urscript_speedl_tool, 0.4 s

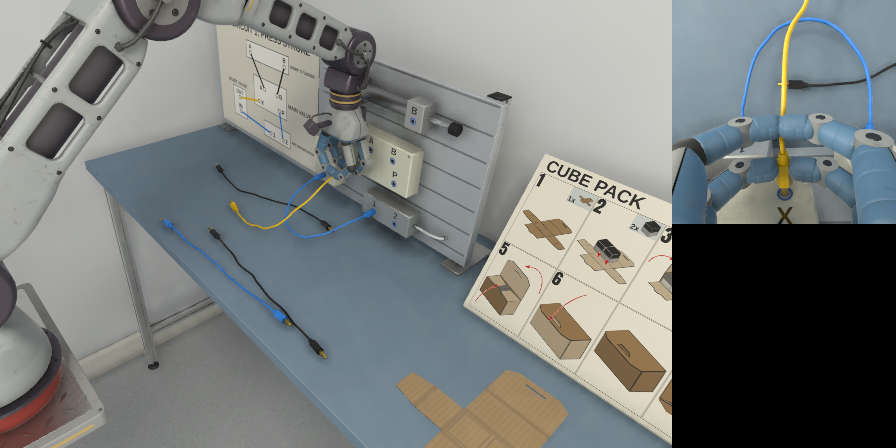R 33 502 903, 0 100 -1, -65 1 76, 0, tips 18 -7 132, 18 3 130, -18 10 129, -18 -12 129. Base. Camera 635, 3 57 82, 100 -5 0

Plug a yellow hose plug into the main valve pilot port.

speedl(in_tool([-0.026, 0.000, 0.001, -0.01, -0.03, 0.00]), a=5)
rq_move(255)
set_thumb([0.000, 0.000, 0.000])
set_index([0.000, 0.000, 0.000])
set_middle([0.000, 0.000, 0.000])
set_ring([0.000, 0.000, 0.000])
set_base([0.000, 0.000, 0.000])
